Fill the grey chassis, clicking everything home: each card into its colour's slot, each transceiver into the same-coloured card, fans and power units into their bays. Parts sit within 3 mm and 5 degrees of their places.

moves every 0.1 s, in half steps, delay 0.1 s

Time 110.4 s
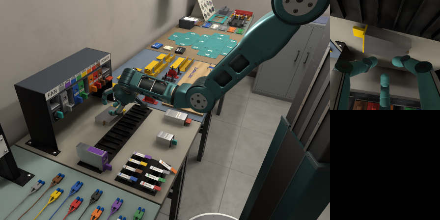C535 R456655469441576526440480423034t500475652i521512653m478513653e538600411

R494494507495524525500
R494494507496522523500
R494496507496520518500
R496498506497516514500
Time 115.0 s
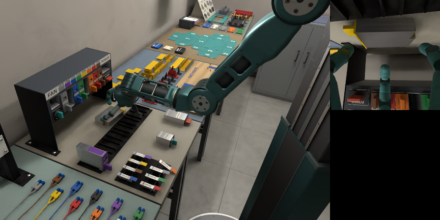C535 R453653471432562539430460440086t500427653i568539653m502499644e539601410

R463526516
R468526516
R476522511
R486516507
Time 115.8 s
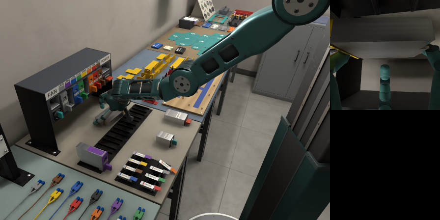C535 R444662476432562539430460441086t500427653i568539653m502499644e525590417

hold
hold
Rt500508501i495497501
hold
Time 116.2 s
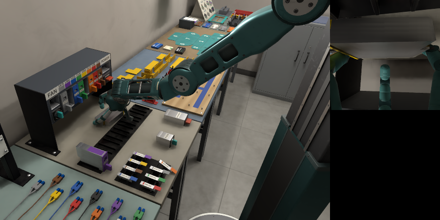C535 R444662476432562539430460440086t500427653i568539653m502499644e524589417

Rt500504500i495497501
Rt500508501i495497501
Rt500508501
hold
Rt500505500i494496501
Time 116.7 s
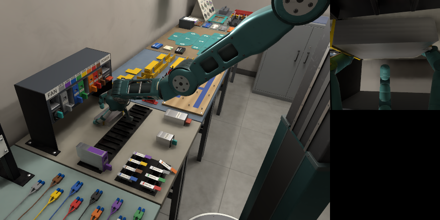C535 R444662476432562539430460441079t500435654i565538653m502499644e524589417

Ri493496502
hold
Rt500503501i492496502
Ri492496502
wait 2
R504492499503500503500
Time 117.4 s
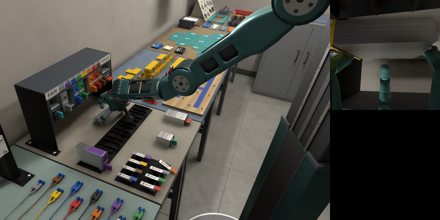C535 R444662476432562539430460441079t500435654i565537653m502499644e524589417

R507482495505500509500
R512476493506500511500
R514472493506500511500
R518470491505500509500
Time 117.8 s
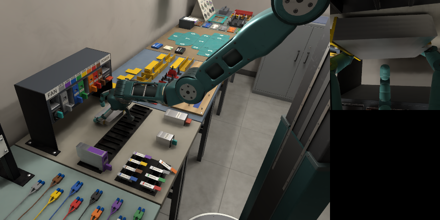C535 R446658475429557541432459439079t500435654i565537653m502499644e530594414

R520470490505500507500
R524470491
R526468490
R526464490497504499500
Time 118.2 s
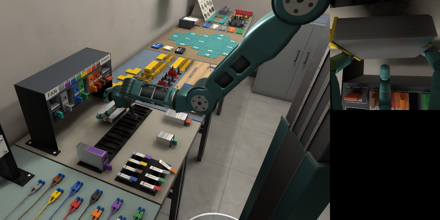C535 R450652473426553543434458438079t500435654i565537653m502499644e538600410

R528460490496510495500
R532464488495516493500
R534472489496520495500
R535478491496524495500
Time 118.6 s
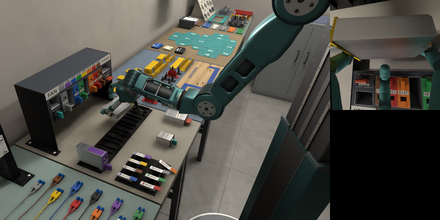C535 R457644471432556547428458445079t500435654i565537653m502499644e543603407

R538482492496526495500
R540488492499528496500
R541496491499528498500
R543500490499526498500
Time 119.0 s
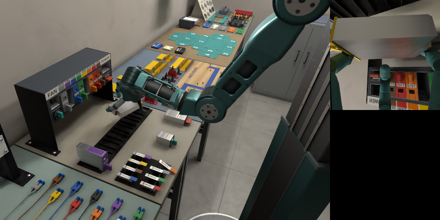C535 R465641469444559558417460461079t500435654i565537653m502499644e544604405

R543502490497526499500
R540502492497524499500
R533500492500520500500
R519500495500512500500
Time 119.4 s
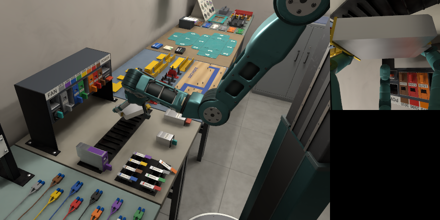C535 R474642468455560566412460477079t500435654i565537653m502499644e546605403

hold
R500500500
R500500500499500498500
hold
hold
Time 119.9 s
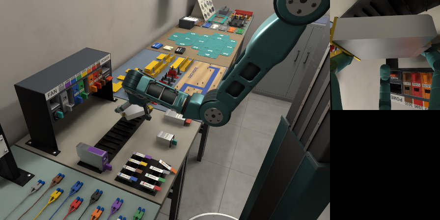C535 R476642467458560568411460480079t500435654i565537653m502499644e547605402

R500504500
R500510500t500503500i494497501
R500514500
R500514500
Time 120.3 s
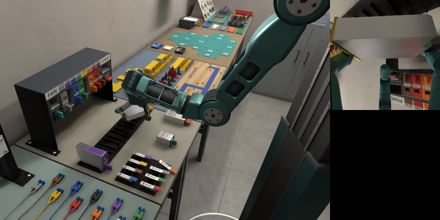C535 R476643467458560568410460480079t500435654i565537653m502499644e546605402

R502510499
hold
hold
hold
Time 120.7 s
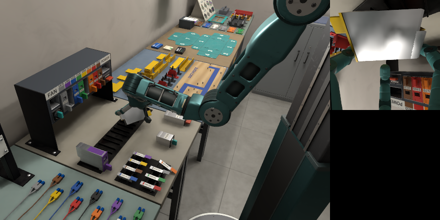C535 R476645467458560568410460480079t500434654i565537653m502499644e547605402

R503498501492500496500
R503498503484500491500
R506498504481500488500
R506500504481500488500
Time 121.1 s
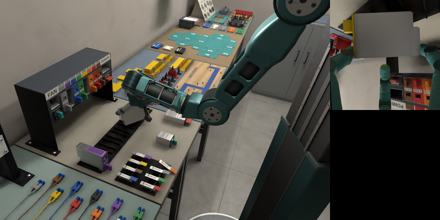C535 R477645467460565565409462482079t500434654i564537653m502499644e545604403

R508500504481500488500
R508498504481500488500
R508500504481500488500
R510500503485502488500
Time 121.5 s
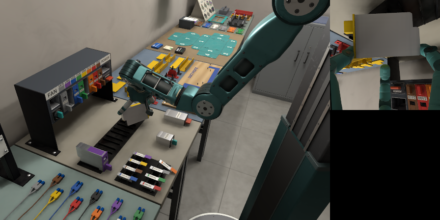C535 R478646468466577554406467487079t500434654i564537653m502499644e541602407

R516498496497506497500
R520496490510512505500
R525496487517514506500
R524496485520512508500
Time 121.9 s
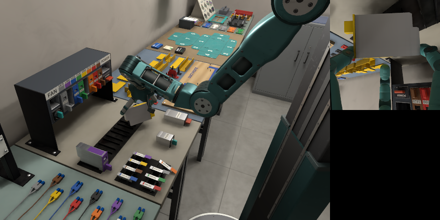C535 R481646467470579553405470492079t500434654i564537653m502499644e541602408

R523496487520512508500
R522498490520512508500
R522498490518514508500
R521498488518514508500
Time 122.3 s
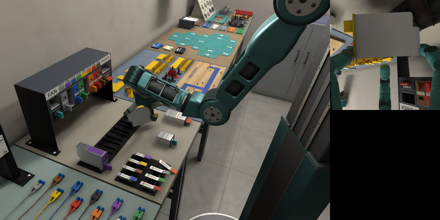C535 R486644465472569567406465496079t500434654i564537653m502499644e547605403

R523496487519514510500
R523496487521512509500
R524496489520512508500
R522498490517512506500
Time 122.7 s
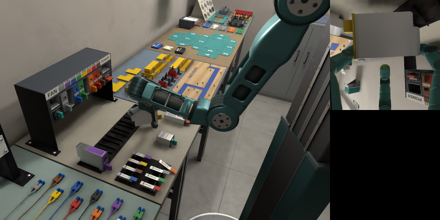C535 R491644463475557578409460500079t500434654i564537653m502499644e553607399

R524502489517514506500
R524504489517514506500
R523506487517512505500
R523510487514512503500
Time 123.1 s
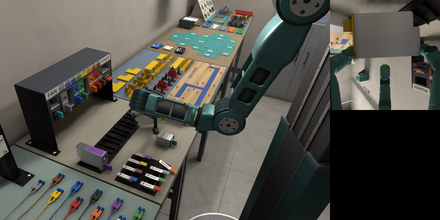C535 R496643461480545587411455503079t500434654i564537653m502499644e556608396

R521510488513512501500
R520508490511510502500
hold
R504502499
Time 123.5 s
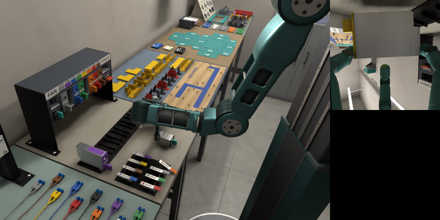C535 R501645458487535593412453505079t500434654i564537653m502499644e557609395

hold
hold
R500504500498500501500
R502510499497500503500
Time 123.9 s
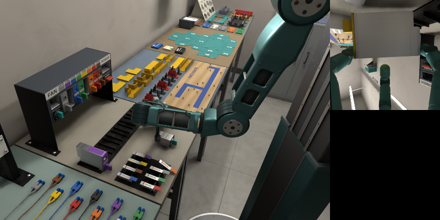C535 R501646458487535593412453505079t500434654i564537653m502499644e557609395

R503512501497500503500
R501512502497498503500
R501512502494498502500
R502512499494498502500
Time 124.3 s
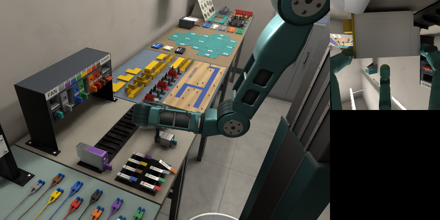C535 R501648459486536592413451506079t500434654i564537653m502499644e558609395

hold
R500502500
hold
hold
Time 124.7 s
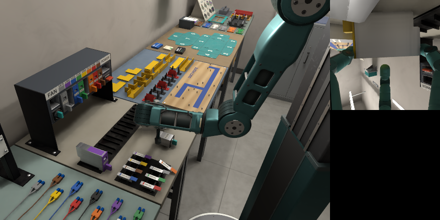C535 R501650459485538591413450507079t500434654i564537653m502499644e559609395

Rt500495499i499499501
hold
Rt500495499
Rt500496499
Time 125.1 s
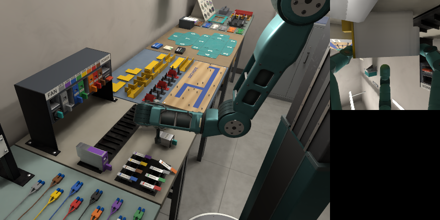C535 R501650459485538591414450507081t500431653i564537653m502499644e559609395

Ri499499501
Rt500499500
hold
Ri501500500
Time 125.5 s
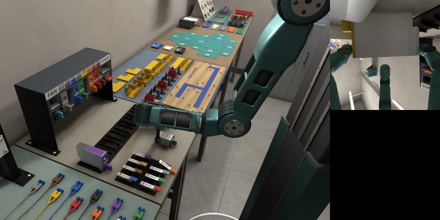C535 R501649459485538591413450507083t500427652i564537654m502499644e559609395

Rt500499500i502501500
hold
Ri503502499
Ri503502499
R500498500i503502499
R498484501
R498468501i502501499
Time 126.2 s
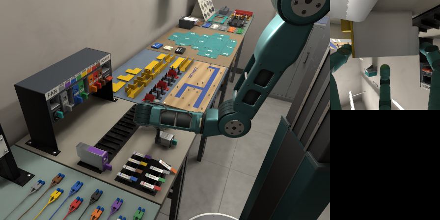C535 R501649459485538591413450507087t500426652i568540653m502499644e559609395

R496462501
R498466501t500501500
R498478501
hold
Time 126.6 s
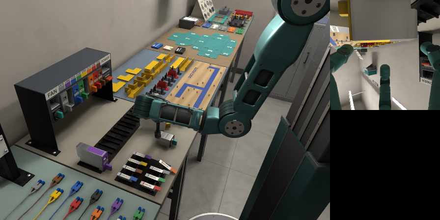C535 R501642459485539591413450507088t500427652i570540653m502499644e559609395

hold
hold
R502498499500492496500t500515500i495497500m475515509
R504496500500484489500t500521500i490494500
R506496500500476483500t500519500i490494500
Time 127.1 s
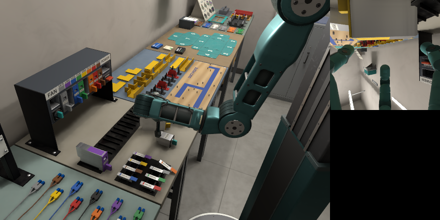C535 R501641459484538591413451505084t500431653i569540653m497502646e560609395

R509494501499472479500t500513500i490494500
R511492500500468477500t500512500i490494500
R511494500500468477500t500512500i490494500
R509494501501468478500t500512500i490494500
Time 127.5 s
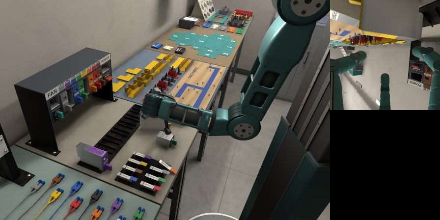C535 R502640459472542586407464487074t500454653i555532653m477513653e567610394

R509492501501468478500t500512500i490494500
R509492501501468478500t500512500i490494500
R509494501500468477500t500505500i490494500
R509494501500470477500t500504500i490494500
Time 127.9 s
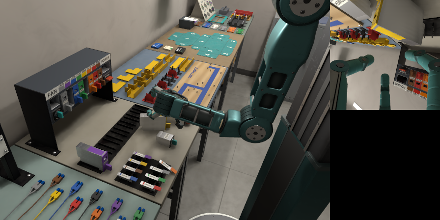C535 R504639459460548578409479465054t500470653i543525653m477513653e575610392

R509494501501470478500i489494500
R509494501501468478500i489494500
R509496501500468477500i490494500
R507496502500468477500t500505498i495497498m506497497
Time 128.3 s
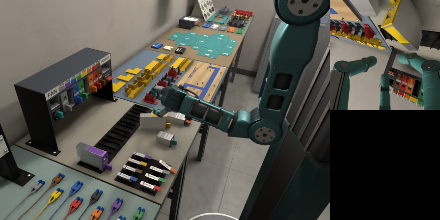C535 R505638459452556567417494445042t500473653i530517653m477513653e581610390

R507500502501468478500t500499500i496498500m500500499
R505502502501468478500t500499500m499501500
R505506502498468477500
R504504500498468477500
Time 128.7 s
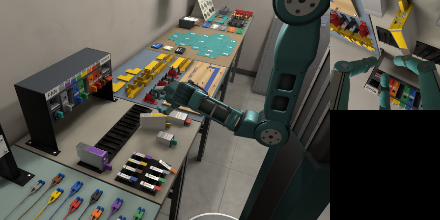C535 R507638459447565555432506427036t500474652i524514652m478512652e585610388

R504506500501468478500
R504506500501470478500
R504506500500470477500
R503504501500468477500
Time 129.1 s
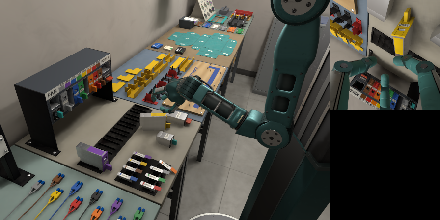C535 R507640458447574542452515414037t500474652i523513653m477513652e586609386

R503504503500468477500
R505506502501468478500
R504506500501468478500
R504506500500468477500
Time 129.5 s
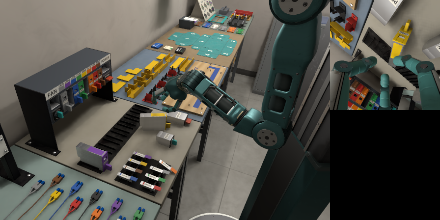C535 R508641458452582530476521405037t500474652i523513653m477513652e584610385

R503506501500468477500
R503506501498468477500
R503506501498468477500
R504506500500468477500
